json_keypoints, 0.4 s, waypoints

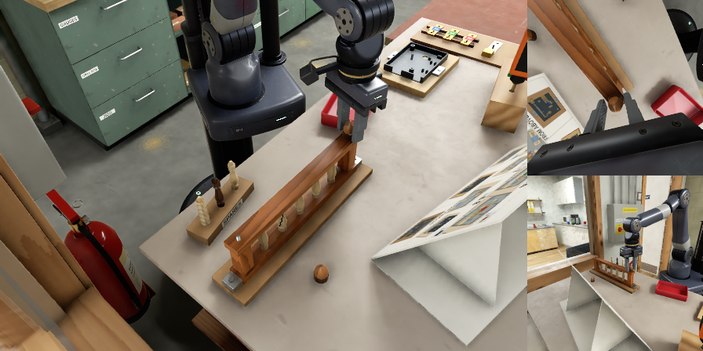R 506 105 1041, 0 0 -100, -98 -17 0, 33. Camera 1033 -223 1561, -67 19 -72, 34 94 -7
{"arm": {"points": [506.3, 105.3, 1161.0, 531.9, 109.3, 1040.9, 479.7, 100.1, 1041.2]}}

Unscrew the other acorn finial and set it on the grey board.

{"arm": {"points": [506.7, 104.3, 1160.9, 525.4, 86.2, 1040.7, 486.4, 122.2, 1041.0]}}
